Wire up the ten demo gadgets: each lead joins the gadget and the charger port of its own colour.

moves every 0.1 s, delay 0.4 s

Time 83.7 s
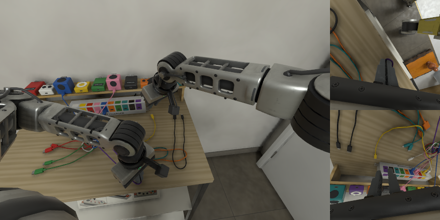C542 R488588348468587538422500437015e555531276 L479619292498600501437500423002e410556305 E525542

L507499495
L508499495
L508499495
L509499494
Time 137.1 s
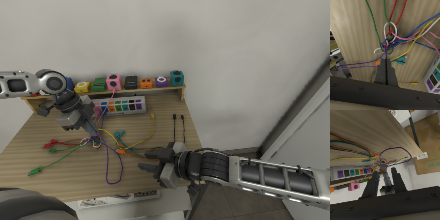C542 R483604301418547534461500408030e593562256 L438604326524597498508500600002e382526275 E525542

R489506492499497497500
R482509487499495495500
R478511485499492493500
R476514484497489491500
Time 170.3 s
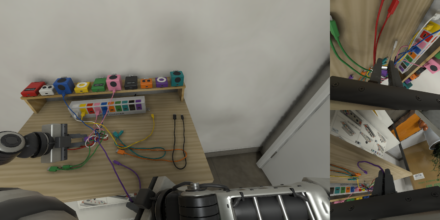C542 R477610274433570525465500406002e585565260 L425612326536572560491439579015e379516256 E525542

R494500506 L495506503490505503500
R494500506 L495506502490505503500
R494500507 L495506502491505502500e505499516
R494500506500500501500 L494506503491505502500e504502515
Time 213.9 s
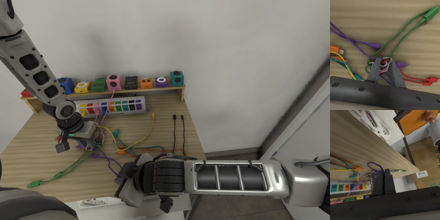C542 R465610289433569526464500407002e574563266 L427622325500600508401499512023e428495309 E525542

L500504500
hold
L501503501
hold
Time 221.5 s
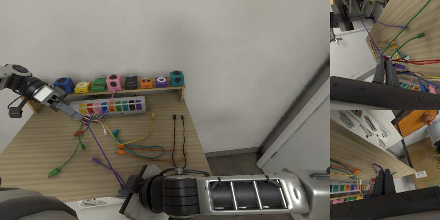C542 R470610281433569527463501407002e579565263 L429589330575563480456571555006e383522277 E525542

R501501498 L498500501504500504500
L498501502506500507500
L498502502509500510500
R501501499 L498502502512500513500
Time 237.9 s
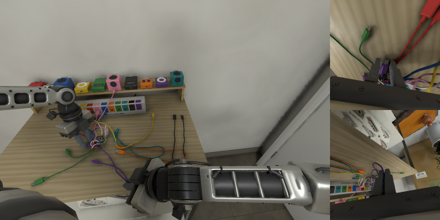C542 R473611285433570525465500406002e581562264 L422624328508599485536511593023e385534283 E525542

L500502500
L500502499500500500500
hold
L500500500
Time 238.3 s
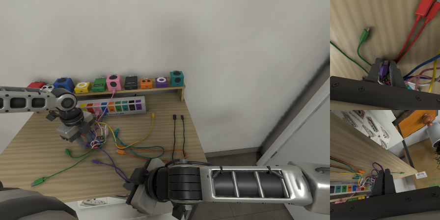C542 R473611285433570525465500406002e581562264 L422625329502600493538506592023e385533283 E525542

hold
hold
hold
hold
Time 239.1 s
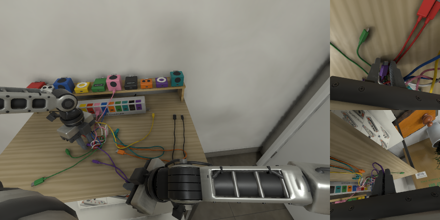C542 R473611285433570525465500406002e581562264 L422625329502600493538506592023e385533283 E525542

hold
hold
R503500496 L501497498503498500500
R505499493 L502494496505496500500
R506499491 L502493494505495500500
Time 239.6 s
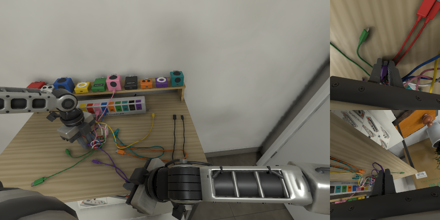C542 R473611285433570525465500406002e581562264 L422625329502600493538506592017e385533283 E525542

R506499491 L503493495505496499500
R506499491 L503493495506496499500
R507499491 L502493495506496499500
R506499491 L502493495506495499500
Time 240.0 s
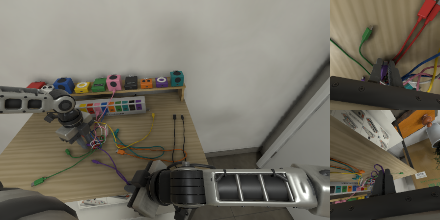C542 R474610283433570525464500407002e583563262 L423623327502600499533500594017e384528281 E525542

R506499491 L503493495505495499500
R506499491 L503494495505496500500
R506499491 L503494495506496500500
R506500492 L503493494506496499500
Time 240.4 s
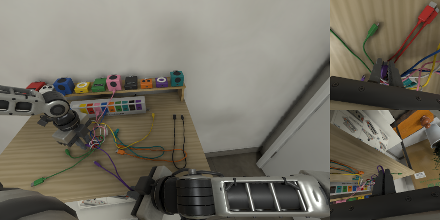C542 R477610279433570525465500406002e586564260 L424620325504600508527491596017e384522278 E525542

R506499491 L502493495505496499500
R506499491 L502493495505495499500
R506499492 L503493495505496499500
R504500495 L502496497504498500500
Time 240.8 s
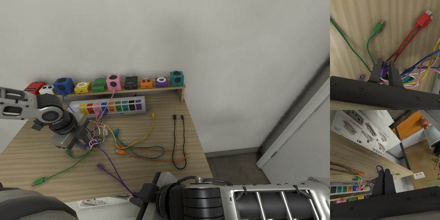C542 R480609275433570525465500407002e589565258 L425618323503599517520483596017e384516276 E525542

R501500497 L501499499
hold
hold
hold
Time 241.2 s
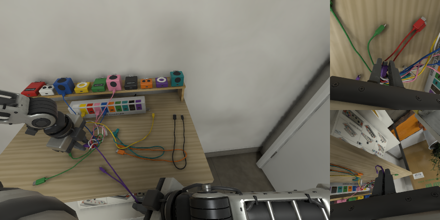C542 R482609272433570525465500406002e591565256 L426615321503597524515476596017e384513274 E525542

hold
hold
R501500499 L500500499
R502499497 L500500497502500498500
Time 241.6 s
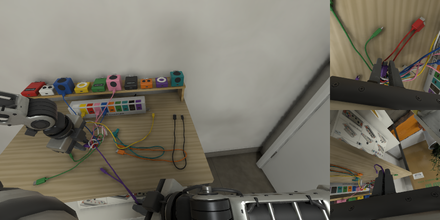C542 R482609272433570525465500406002e591565256 L426615321503597524515476596017e384513274 E525542

R502499496 L500499496503500497500
R502499495 L500499495504500496500
R503499494 L501500495504500496500
R503499494 L501499495503501496500
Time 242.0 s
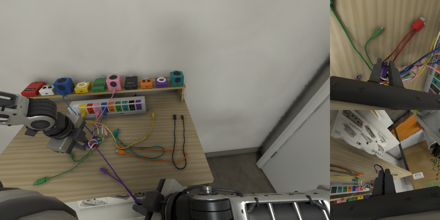C542 R482609271433570525465500406002e591565256 L426615320504597525515475596017e384512273 E525542

R502499494 L500499495503501497500
R502499494 L500500494503500497500
R503499494 L500500494504500497500
R503499494 L501499495504501496500
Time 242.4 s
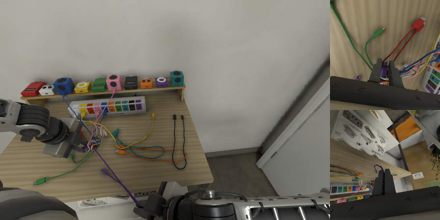C542 R483609270433570525464500407002e592566255 L426615318510595530514469594017e384509271 E525542

R503499493 L501499494503501496500
R503499493e502497500 L501499493503501497500
R503499493e503496500 L500499493503501497500
R500499500e500501499 L500500501500500500500
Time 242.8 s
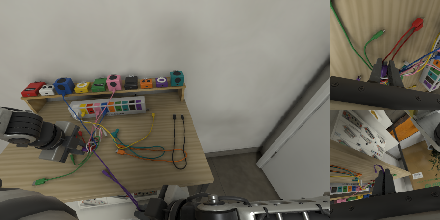C542 R484608268433570525464500407002e593566254 L427615316515592535512463592017e383509267 E525542

hold
hold
hold
hold
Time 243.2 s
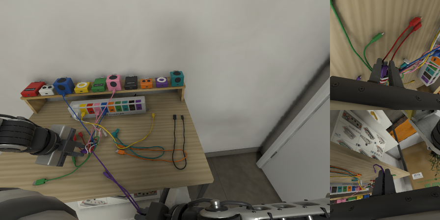C542 R484608267433570525464500407002e593566254 L427614316518590538511459591017e382509265 E525542

hold
hold
hold
hold
L501500500503502496500
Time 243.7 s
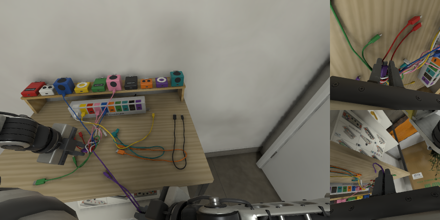C542 R484608267433570525464500407002e593567254 L427615316518591538512460591017e382509265 E525542

R502499498 L502500501506505492500
L503500500508506490500
R502499497 L503500500508507490500
R502498497 L504499500508507490500
R503498497 L504499499508507490500
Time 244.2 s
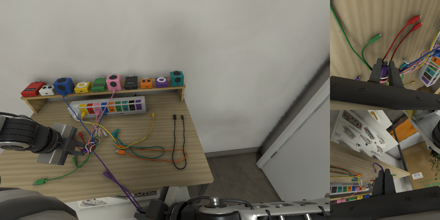C542 R484608267433570525464500407002e593566253 L427615316522589540512457590017e381509263 E525542

R503498497 L504499498508507490500
L505499498508508489500
R503499497 L506499498508508489500
R503499497 L505499499508507490500
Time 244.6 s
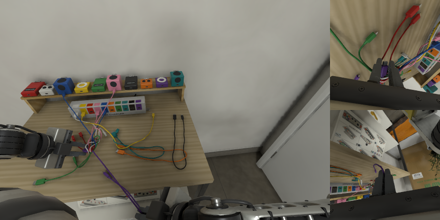C542 R484608267433570525464500407002e594566253 L429615317538580547513445583017e379516254 E525542

R502499497 L504499499506505493500
L502499499503503497500
hold
hold
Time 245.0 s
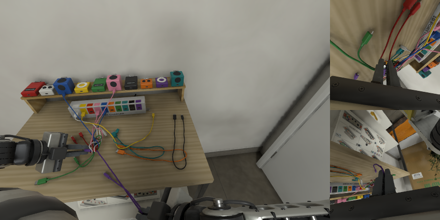C542 R485608266433570525464500407002e594566253 L430614317554566551511434574008e377524247 E525542

hold
hold
R503504507499496499500 L500495500507504500500
R505508515499493499500 L498491502513507501500
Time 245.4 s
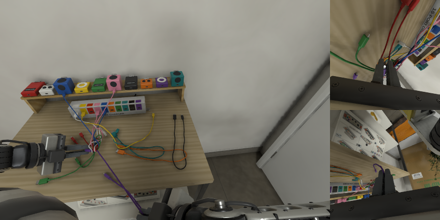C542 R485607266433570525464500407002e595566253 L431614317559562552510430571008e377526246 E525542

R506509519500492499500 L498490502516508501500
R506509520500493500500 L499489502516509501500
R505509520500493500500 L498488502516509501500
R505509520500492499500 L498488502516509501500
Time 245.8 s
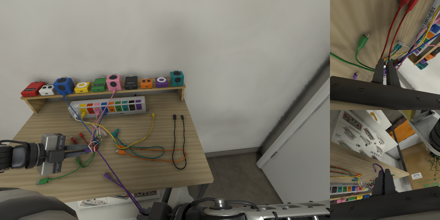C542 R486609268433571522468499405002e595562255 L430613317560558555512426566008e377528242 E525542

R505509519500492499500 L498489502516508501500
R506510519500493499500 L498489501516508501500
R507510520500493499500e487474514 L498488501516509501500
R506508519500493499500e490489508 L498488500515508501500
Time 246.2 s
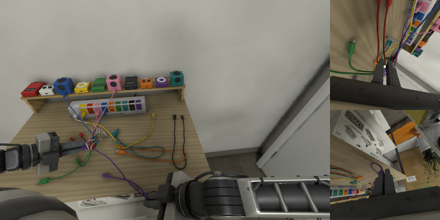C542 R488613277431571514479499402002e594551260 L429609319565547560521413545008e378534236 E525542

R503505512e497500502 L499492499510505500500
hold
L501498499
hold
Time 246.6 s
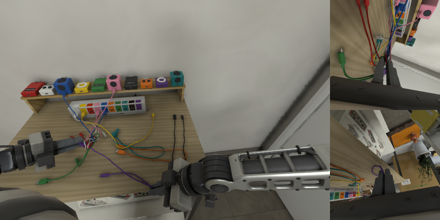C542 R491617286431572507490500401002e589542266 L428604320571534561526406521008e379539232 E525542

hold
hold
hold
hold
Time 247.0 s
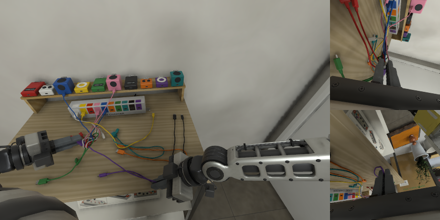C542 R491618288431572505492499400002e589542266 L427603320573530562527405515008e379540231 E525542

L501499499500501500508
L500498498
L498498497
L498498497500501500500
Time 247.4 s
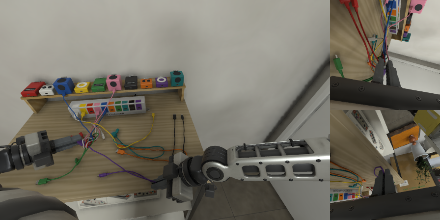C542 R491618287431572505492499400002e589542266 L427603320573530562527405515008e379540231 E525542

L498498497
L497497496
L497497496
L497497496
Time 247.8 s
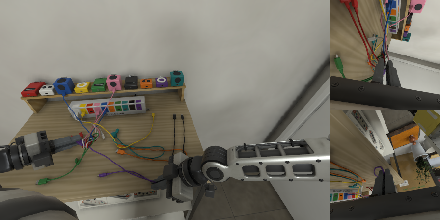C542 R491618287431572505492499400002e589542266 L427603319573530561527405515009e379540231 E525542

L497498496
L498498496
L498498496
L498497495
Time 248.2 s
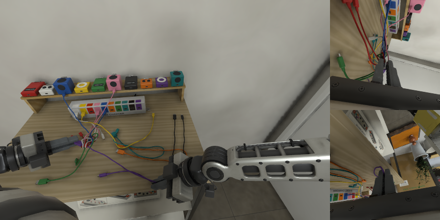C542 R491618287431572505492499400002e589542266 L426602318573530561527405515009e379538229 E525542

L498497495500501500508
L499498495
L499498495
L498498495
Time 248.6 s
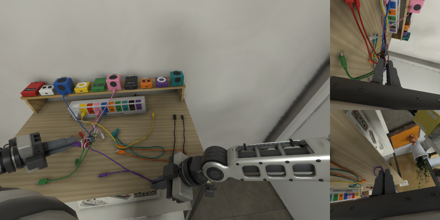C542 R491618287431572505492499400002e589542266 L424602316573530561527405515009e379538228 E525542

L498498495
hold
hold
hold
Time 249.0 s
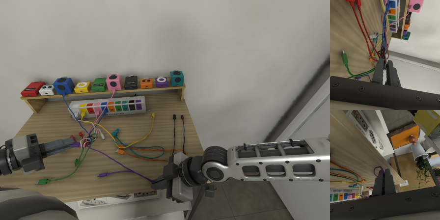C542 R491618287431572505492499400002e589542266 L424601314573530561527405515009e380536227 E525542

hold
hold
L500500499499502499500
L500500499498508499500
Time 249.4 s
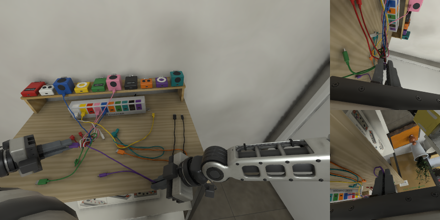C542 R491618287431572505492499400002e589542266 L423601314573530561527405514009e380536226 E525542

L500500499496513498500
L501500499496515498500
L501500499496515498500
L501499499496514497500
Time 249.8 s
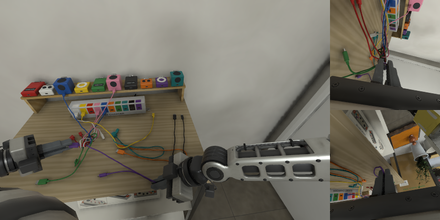C542 R491618287431572505492499400002e589542266 L423601313575530559527405515009e379535229 E525542

L501499499496514497500
L500500499496515498500
L500500499496515498500
L501500499495515498500
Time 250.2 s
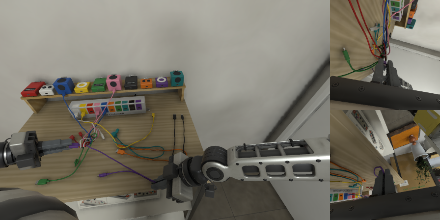C542 R491618287431572505492499400002e589542266 L424601313587531539527405514009e377534241 E525542

L501500498496513498500
hold
hold
hold
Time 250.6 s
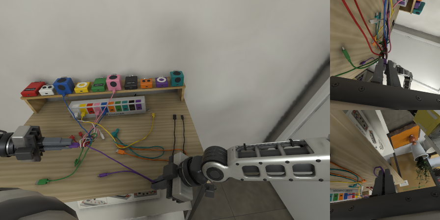C542 R491618287431572505492499400002e589542266 L424601313594529518527405514009e377534254 E525542

hold
R498500503500499500500 L500500500500501500490
R496500505500498500500
R495500506500497500500 L500506500501501504500
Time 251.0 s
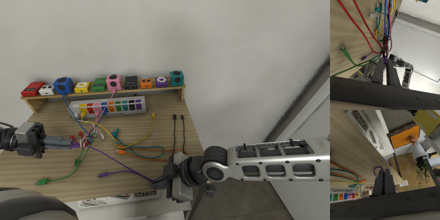C542 R491618287431572505492499400002e589542266 L424601313595529509527405515009e377534257 E525542

R495500506500497500500 L500513501502502507500
R495499506 L501516502502503508500
R495500506500498500500 L500517502502503509500
R495500506500498500500 L500516501503503509500
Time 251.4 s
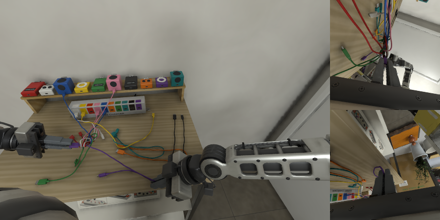C542 R490618289431572504494499400002e588545266 L424601313595529508528405514008e377534257 E525542

R496500506501498500500 L500516501503503509500
R496500506501497500500 L501516502503503509500
R495500506 L501516502502502509500e501497509
R495500506500498500500 L501516501502502510500e501495510
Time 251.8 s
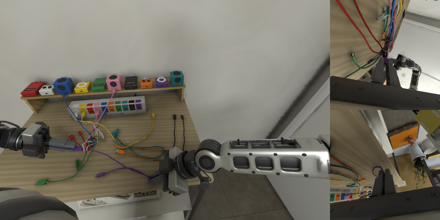C542 R488618291431572501498499400002e586548266 L424608314591541506540409510008e378533261 E525542

R496500506500498500500 L501515501502503509500e501496510
R497500503 L500510501502502505500e501498507
Le500499503
hold
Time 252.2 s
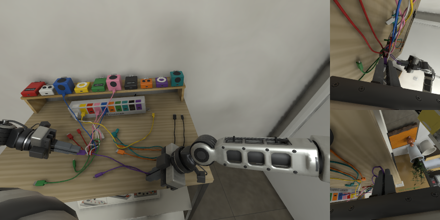C542 R486618294431572499501500400002e584550267 L425615314585552504552415505008e378532264 E525542

hold
hold
L500500499
hold
